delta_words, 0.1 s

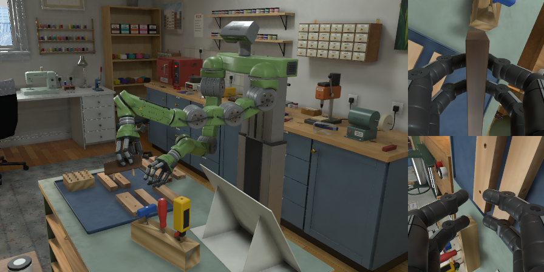R -226 650 1517, -57 49 -66, 35 87 34, 15, tips 19 -16 146, 18 16 146, -18 16 146, -18 -16 146. L -281 509 1369, 14 87 -47, -50 -35 -80, 12, tips 19 14 145, 18 -15 144, -18 -14 145, -18 14 145. Base. Camera 747, 0 28 96, 100 -2 0

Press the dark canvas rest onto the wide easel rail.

R right 1 tipaway 0 close 1t500500500m500500501r500500501 L right 2 down 54 away 19 tipaway 14 cw 12 tipright 1 close 12t500458469i500554445m501555444r500445448 B500500500
